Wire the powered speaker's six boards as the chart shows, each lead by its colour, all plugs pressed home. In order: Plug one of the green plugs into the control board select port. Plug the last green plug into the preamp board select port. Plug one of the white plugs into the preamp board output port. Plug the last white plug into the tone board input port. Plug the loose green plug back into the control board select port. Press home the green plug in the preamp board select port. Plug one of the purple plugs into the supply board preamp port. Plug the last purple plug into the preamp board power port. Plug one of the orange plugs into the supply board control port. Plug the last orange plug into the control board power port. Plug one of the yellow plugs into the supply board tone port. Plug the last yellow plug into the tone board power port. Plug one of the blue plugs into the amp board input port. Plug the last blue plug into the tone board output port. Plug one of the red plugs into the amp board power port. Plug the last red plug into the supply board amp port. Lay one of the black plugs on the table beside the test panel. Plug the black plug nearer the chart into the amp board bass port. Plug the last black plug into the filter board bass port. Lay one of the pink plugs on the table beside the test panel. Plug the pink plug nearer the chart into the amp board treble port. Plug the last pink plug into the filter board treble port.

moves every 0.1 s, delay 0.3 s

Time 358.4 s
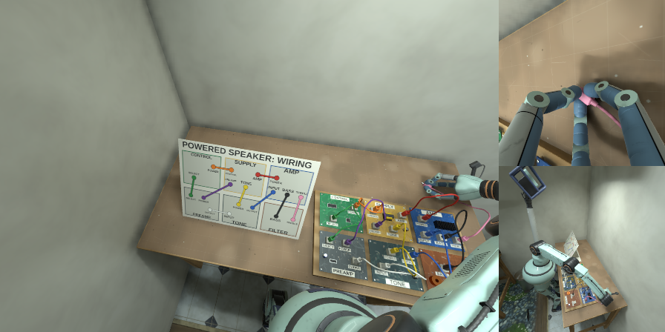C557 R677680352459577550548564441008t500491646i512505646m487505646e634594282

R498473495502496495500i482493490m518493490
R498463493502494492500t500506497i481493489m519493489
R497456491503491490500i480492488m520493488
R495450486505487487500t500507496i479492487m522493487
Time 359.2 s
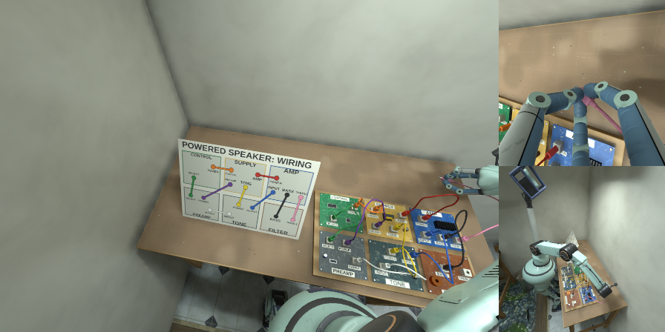C557 R675652344468581550573554459004t500495644i511504646m488504646e628557278

R492457465508470480500m523493487
R492463464508469480500i478493486
R492469464508467480500
R492477465508467480500i478493487m523494487
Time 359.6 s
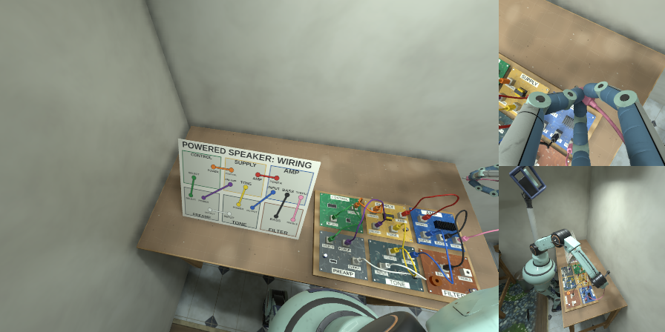C557 R671631331474584548595530499004t500495643i511504646m488504646e618535270

R493483465509467481500i478494487m523495487
R493488463509466481500t500505497
R494492460510466480500
R496498459510467480500t500505498
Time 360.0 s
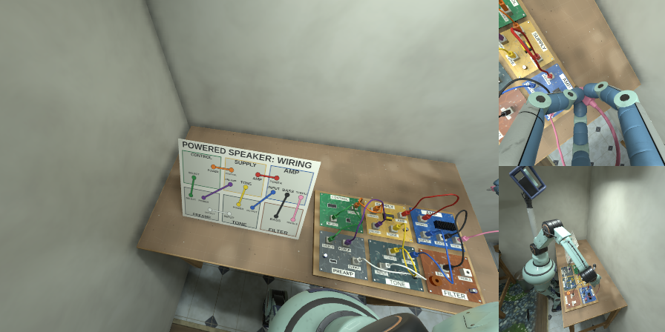C557 R668620315478585548589497546004t500495643i511504646m488505646e610523261

R498504459510468480500t500504498
R499509459511468479500
R500514459512469480500m523495486
R502520461511472481500
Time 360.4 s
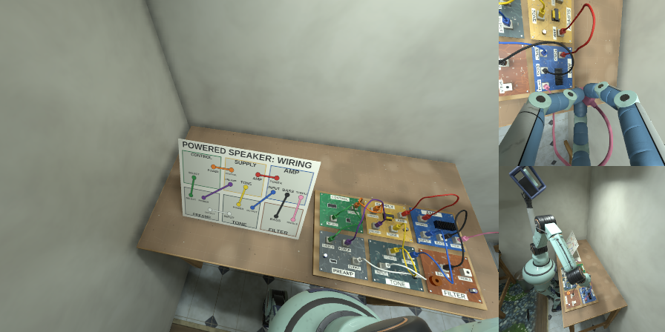C557 R666619297480584550550465579004t500495644i511505646m488505646e607518252

R503527464510476483500m524495486
R502534470509481485500t500503498
R502539475508485488500i477495487
R502542482506490492500t500503499
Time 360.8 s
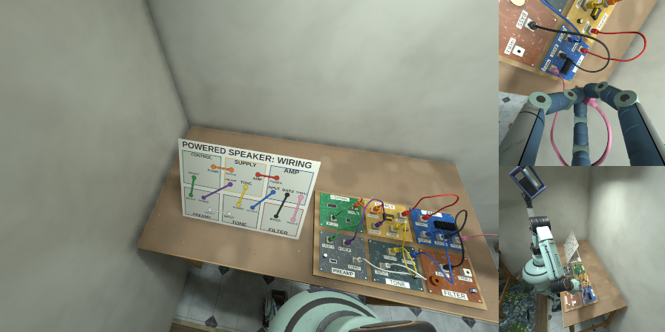C557 R666627281481580557502443582004t500495644i511505646m488505646e612520244

R502544487503495495500
R500543493502497497500i477495486
R499540497t500502499
R500532499500500499500
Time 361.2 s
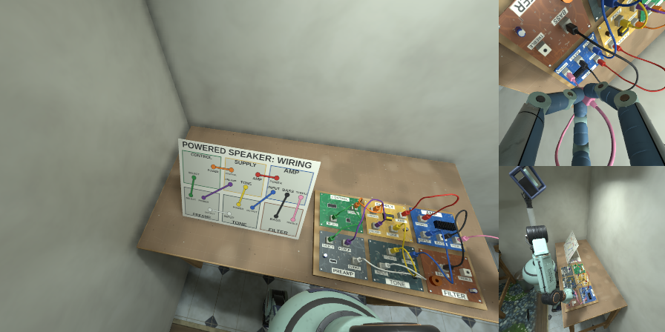C557 R667645272482577561482436575004t500495644i511505646m488505646e623530239

R501524500m525496485
R500516500
R500511500
Rt500501499i476495486
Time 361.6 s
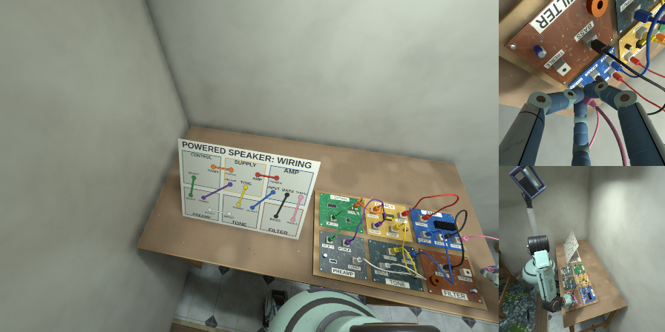C557 R667660271482576562480435573004t500495644i511505646m488505646e631540238

Rt500501500
hold
R500500500
R500501500
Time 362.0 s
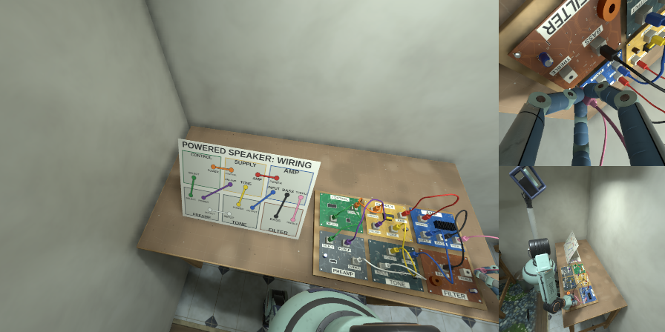C557 R667663271482577562480436574004t500495644i511505646m488505646e632541238

R500505499497504502500t500501500
R499510498495507504500
R499510499
R500507500
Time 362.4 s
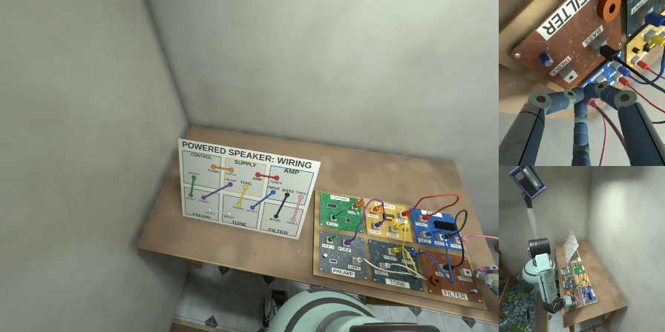C557 R667664271483577561482437575004t500495644i511505646m488505646e632542238

R501506500
R500506500
R500505500
Ri475496485
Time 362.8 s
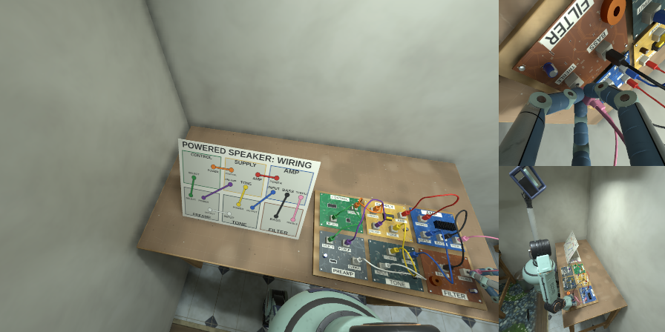C557 R667667271483579560486438578004t500495644i511505646m488505646e633543239

hold
R500502501
hold
hold
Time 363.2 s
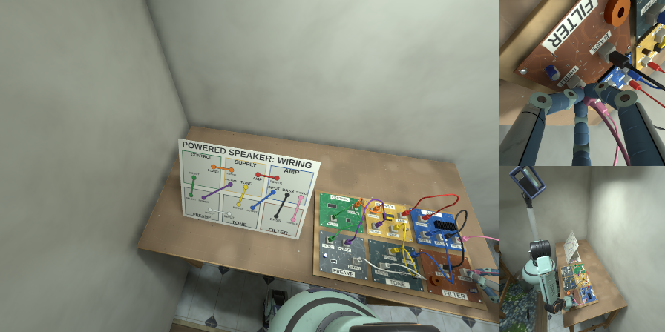C557 R667668271483578560486438577004t500495644i511506646m488505646e634544239

hold
R500502500t500505497i468490477m533489476
Rt500506496i467489475m534489474
R500504500i468490477m533490475
R499506500t500505497m532490476
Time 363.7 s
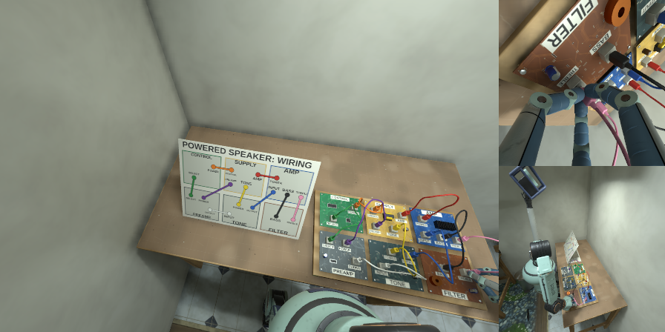C557 R667668271483578560486438577004t500495644i511506646m488506646e634544239

R499507500t500504498
R499508500
R499509501m532490477
R499509501t500513491i473485481m527485481
